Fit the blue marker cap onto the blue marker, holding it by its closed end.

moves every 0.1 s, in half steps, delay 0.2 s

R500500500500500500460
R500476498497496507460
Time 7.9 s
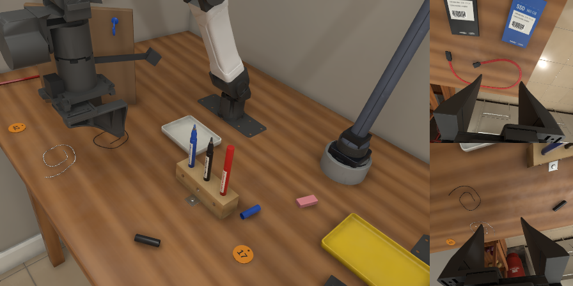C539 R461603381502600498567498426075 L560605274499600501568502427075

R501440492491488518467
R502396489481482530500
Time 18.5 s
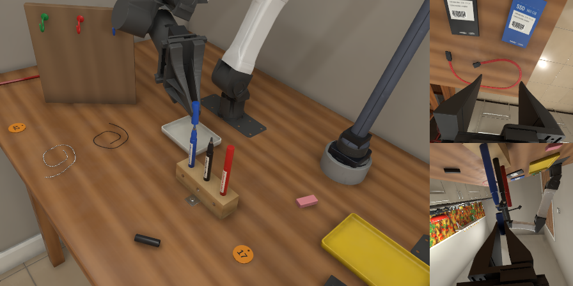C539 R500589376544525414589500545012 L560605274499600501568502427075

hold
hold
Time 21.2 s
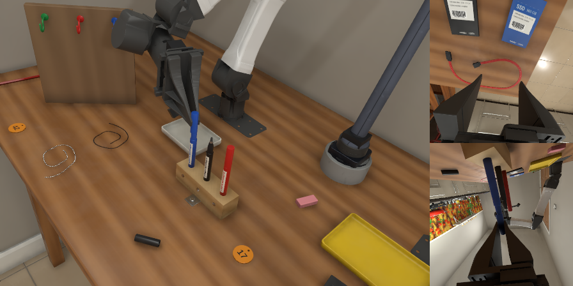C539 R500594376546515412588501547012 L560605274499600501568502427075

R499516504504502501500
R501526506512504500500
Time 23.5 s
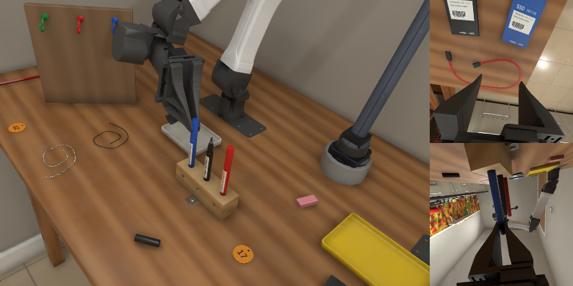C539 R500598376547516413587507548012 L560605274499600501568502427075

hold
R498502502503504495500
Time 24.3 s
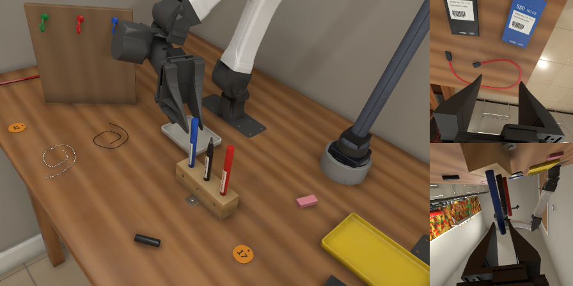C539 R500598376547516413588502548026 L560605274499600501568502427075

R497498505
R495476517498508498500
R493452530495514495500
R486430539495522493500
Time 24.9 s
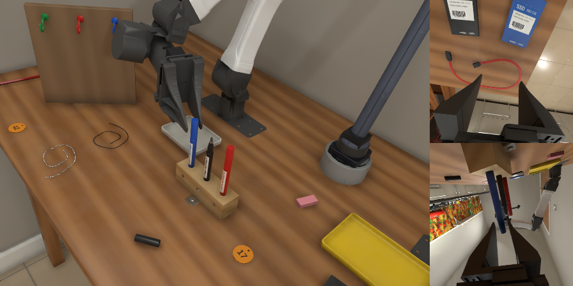C539 R499597379543516411590501543026 L560605274499600501568502427075

R488416536490526502500
R492434528494520501500
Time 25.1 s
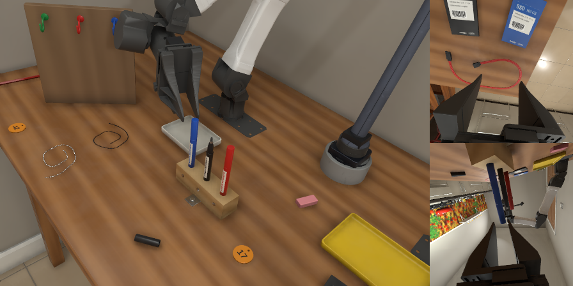C539 R496591381536515408593503537026 L560605274499600501568502427075

R495452519494514499500
R500466510
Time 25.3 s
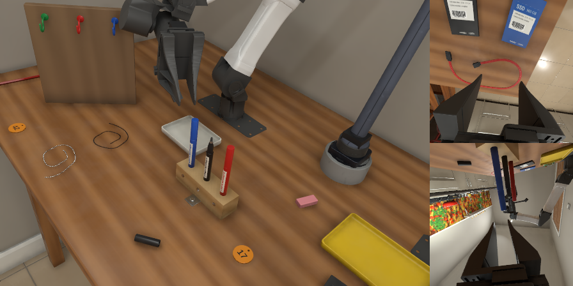C539 R495587384530514406595507531026 L560605274499600501568502427075

hold
hold
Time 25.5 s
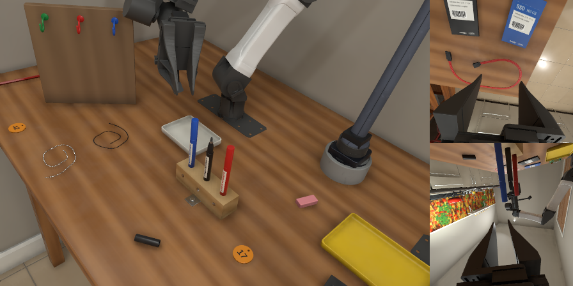C539 R494584386525514404596508526026 L560605274499600501568502427075

hold
R505502495508494501500
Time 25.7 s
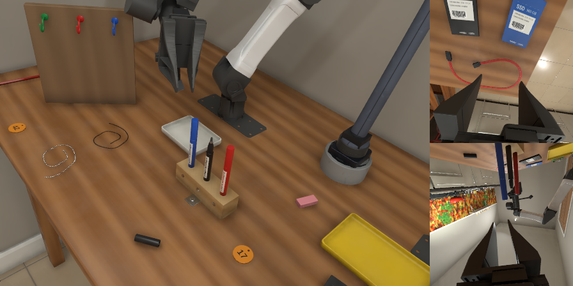C539 R494583386524514404596508525026 L560605274499600501568502427075

R506524489519486505500
R510540484527476506500
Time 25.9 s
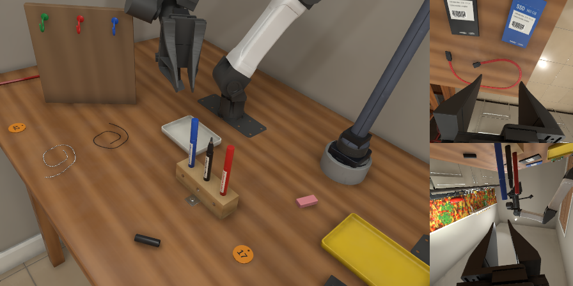C539 R494583386524514404596507525026 L560605274499600501568502427075

R511552482532468509500
R514554484532466509500
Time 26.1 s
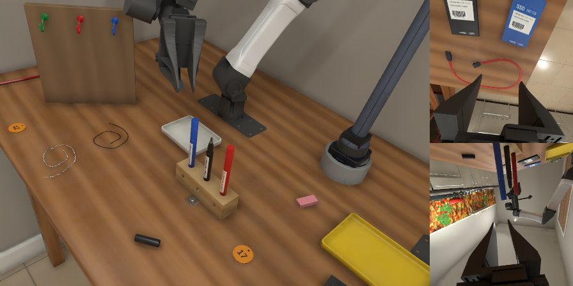C539 R495584385528516405595507529026 L560605274499600501568502427075

R515548483528464512500
R513544480524468512500
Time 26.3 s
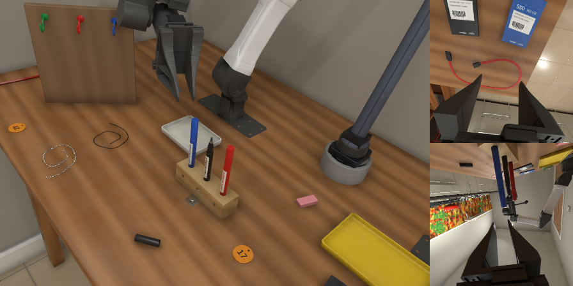C539 R496588383535522409593504536026 L560605274499600501568502427075

R508540474518474511500
R505534471
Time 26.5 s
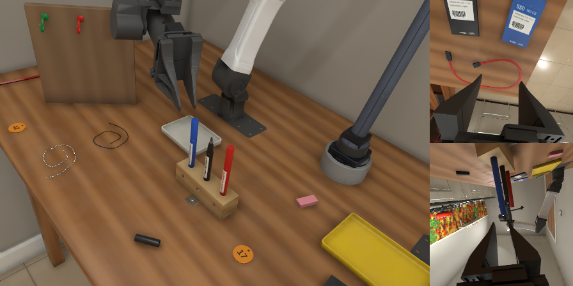C539 R497591381542527414589503545026 L560605274499600501568502427075

R503528471506492509500
R504522473502496510500
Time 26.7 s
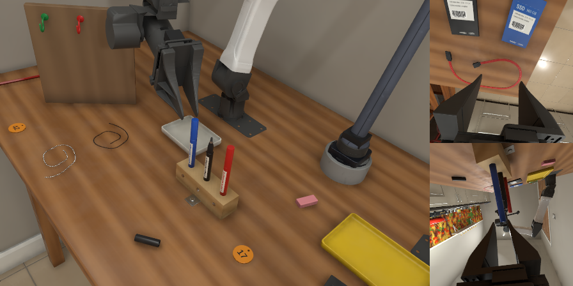C539 R499594379548531418586502551026 L560605274499600501568502427075

R509526480501498506500
R511524490
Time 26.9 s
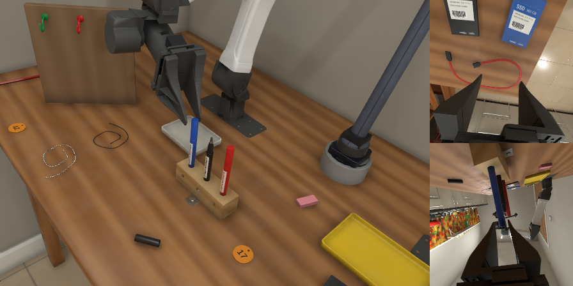C539 R499595377550533420584503554026 L560605274499600501568502427075

hold
R499506496
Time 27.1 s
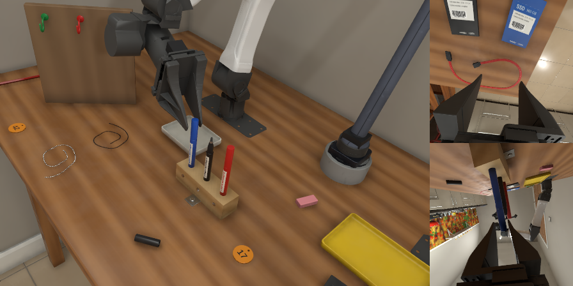C539 R501597376551533421584502555026 L560605274499600501568502427075

hold
hold
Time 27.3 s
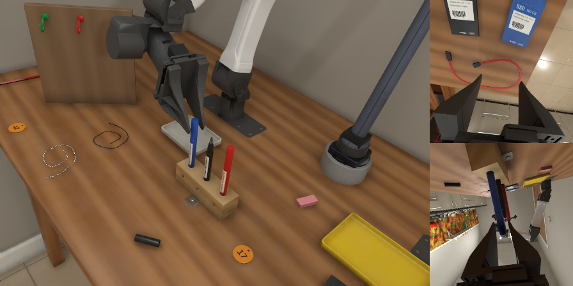C539 R501598375551533420584502554026 L560605274499600501568502427075

hold
hold
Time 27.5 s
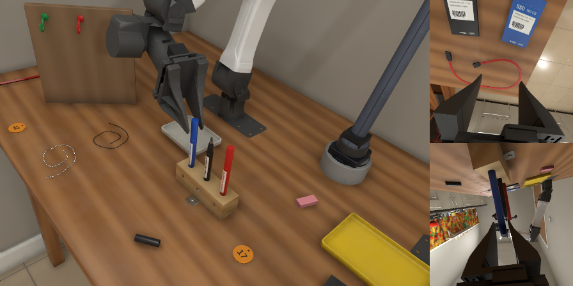C539 R501597375551533420584502554026 L560605274499600501568502427075

R502504500500500502474
R502500500
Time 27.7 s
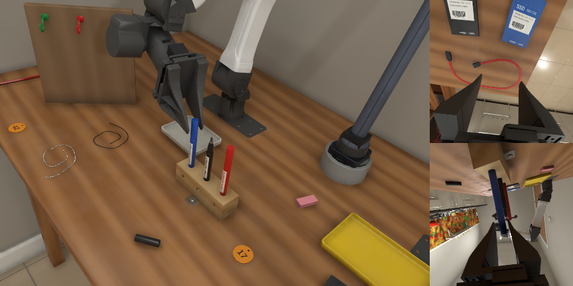C539 R501597375551533420584502554026 L560605274499600501568502427075

R502500500500500500500
R500506502502500502500
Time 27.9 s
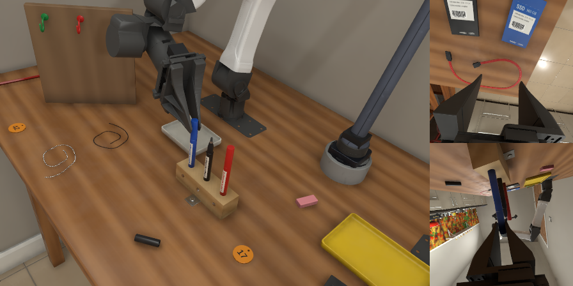C539 R501597375551533420584501554012 L560605274499600501568502427075

R502538522520502501500
R504576546540504499500
R503610568557506501500
R503638591575508502500
R506658609590508503500
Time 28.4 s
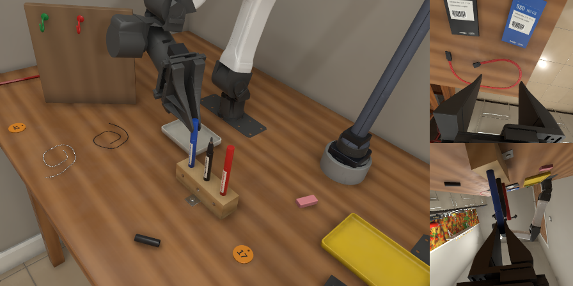C539 R501597375551533420584501554012 L560605274499600501568502427075

R507676627602508505500
R508684636608508506500
R507684643611506510500
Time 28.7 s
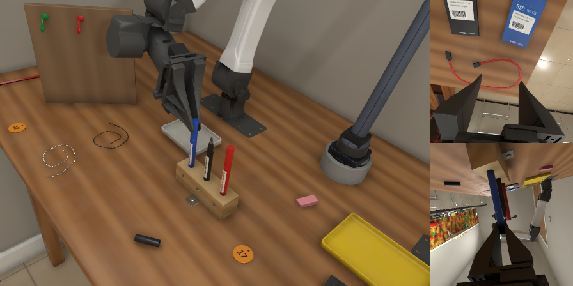C539 R501598376551534421584500554012 L560605274499600501568502427075

R507684643613506510500
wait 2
R505678639609508510500
R502652611590508507500
R499620581570508505500
R500588559551506502500
R501556540533504501500
R500530524518502501500
R498512512508500501500
R498510511506500501500
R498510511
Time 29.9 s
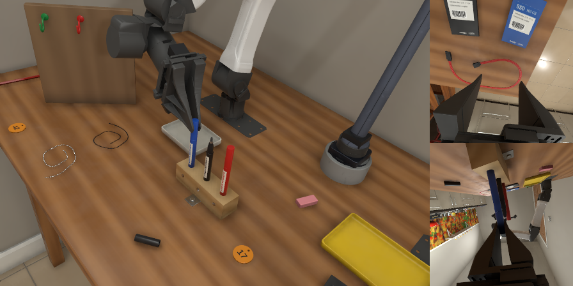C539 R501598376551533420584501554012 L560605274499600501568502427075

hold
hold
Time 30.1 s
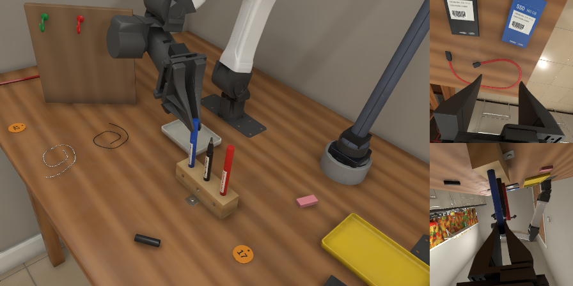C539 R501597376551532420584503555012 L560605274499600501568502427075

R496478499492500503500
R496448487479496506500
R495442485475496506500
R496446487
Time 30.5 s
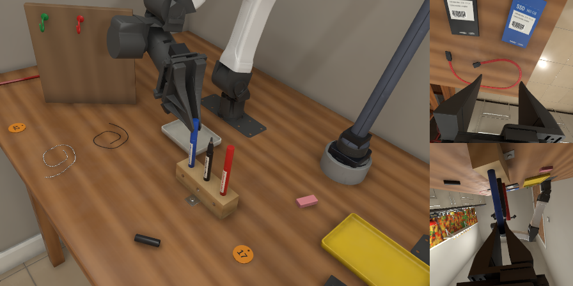C539 R501597376551532420584504555012 L560605274499600501568502427075

R499472494490498500500
R502496502502502498500
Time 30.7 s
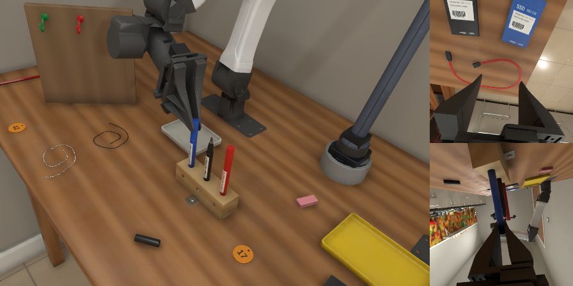C539 R501597375551532420583505555012 L560605274499600501568502427075

R503502504503502495500
R503502504
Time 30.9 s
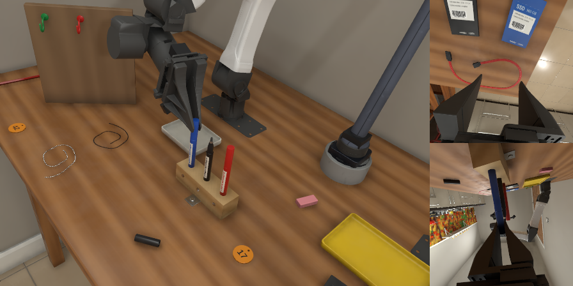C539 R501598376551533421583504555012 L560605274499600501568502427075

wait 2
R505546530528504495500
R507588556550508494500
R506618574568510495500
R506638588581510497500
R507640590581510497500
R506634586577510497500
R505604566560508496500
R503572542540506495500
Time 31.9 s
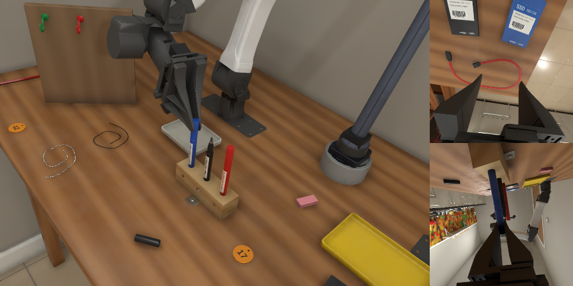C539 R501599376551534421583502555012 L560605274499600501568502427075

R502542522524504496500
R501516504510502498500
R500514502508502499500
R500514502
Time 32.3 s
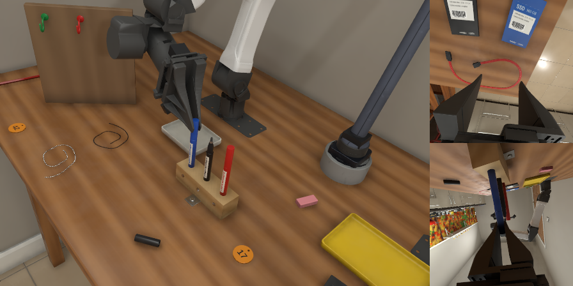C539 R501598376551533421583503555012 L560605274499600501568502427075

hold
hold
R499518506510502500514
